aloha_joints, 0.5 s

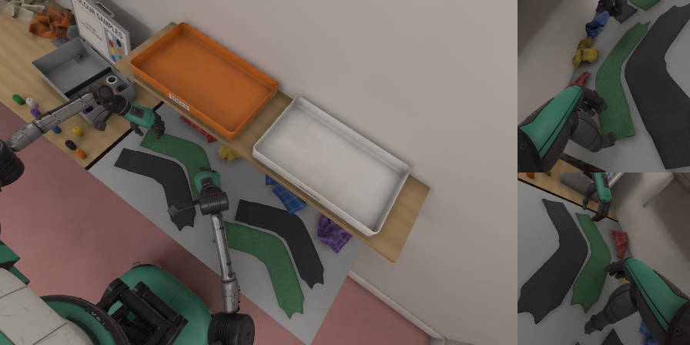R joints 49 10 -44 94 39 -78 -3, 520 64 101, 1 0 -100, 60 80 0, 96, tips 15 -11 123, 21 105 124, 4 105 125, -13 106 122, -28 104 103. L joints 72 56 -73 57 117 -63 -72, 583 386 44, 0 -1 -100, -52 85 -1, 46, tips 15 -16 124, 21 -77 125, 4 -77 125, -12 -78 122, -28 -80 109. Torso joints 226. Base. Camera 322 -179 978, 38 15 -91, 58 -81 11
[1.261, 0.986, -1.267, 0.990, 2.039, -1.095, -1.256, 0.48, 0.015, -0.016, 0.124, 0.021, -0.077, 0.125, 0.004, -0.077, 0.125, -0.012, -0.078, 0.122, -0.028, -0.080, 0.109, 0.860, 0.177, -0.769, 1.641, 0.678, -1.369, -0.045, 1.00, 0.015, -0.011, 0.123, 0.021, 0.105, 0.124, 0.004, 0.105, 0.125, -0.013, 0.106, 0.122, -0.028, 0.104, 0.103, 0.226, 0.000, 0.000, 0.000]

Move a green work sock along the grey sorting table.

[1.244, 0.996, -1.266, 1.009, 2.042, -1.078, -1.258, 0.48, 0.015, -0.016, 0.124, 0.021, -0.077, 0.125, 0.004, -0.077, 0.126, -0.012, -0.078, 0.122, -0.028, -0.080, 0.109, 0.891, 0.150, -0.866, 1.509, 0.677, -1.239, -0.030, 0.60, 0.015, 0.012, 0.124, 0.021, 0.082, 0.126, 0.004, 0.082, 0.125, -0.012, 0.082, 0.122, -0.028, 0.086, 0.109, 0.225, 0.000, 0.000, 0.000]
